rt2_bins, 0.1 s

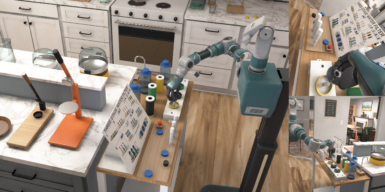R 437 -213 989, 1 0 -100, 63 78 1, 14, tips 15 32 124, 23 58 125, 6 64 125, -10 43 55, -22 42 51. Base. Camera 415 1377 2185, 10 -79 -60, -99 -14 2

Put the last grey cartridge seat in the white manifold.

0 127 125 123 128 128 128 253 128 128 128 128 129 128 128 127 127 128 128 128 128 128 128 128 128 128
